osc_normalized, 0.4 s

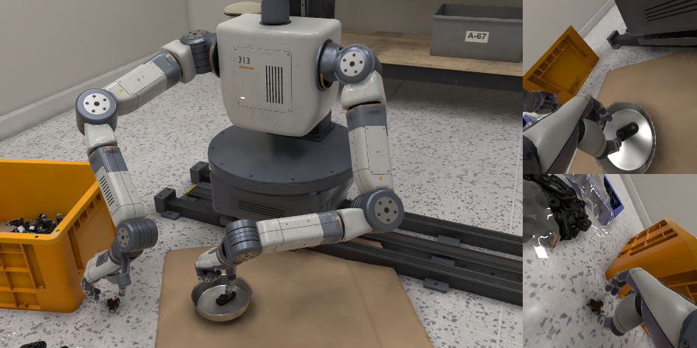R 553 -223 57, -23 -13 -97, 49 -87 0, 45, tips 15 17 124, 24 77 125, 6 77 125, -10 40 66, -21 39 60. L 425 22 72, -1 -2 -100, 30 95 -2, 21, tips 15 -21 125, 15 -72 125, 6 -43 74, -10 -40 66, -21 -39 60. Base. Camera 1207 564 885, -77 -42 -48, -46 89 -3

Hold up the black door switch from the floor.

[-0.001, 0.002, -0.109, 0.000, 0.000, 0.000, 0.07, 0.000, 0.000, 0.000, 0.000, 0.000, 0.000, 0.000, 0.000, 0.000, 0.000, 0.000, 0.000, 0.000, 0.000, 0.000, -0.005, 0.005, -0.113, 0.012, -0.006, -0.001, 0.56, 0.000, 0.000, 0.000, 0.000, 0.000, 0.000, 0.000, 0.000, 0.000, 0.000, 0.000, 0.000, 0.000, 0.000, 0.000, 0.000, 0.000, 0.000]
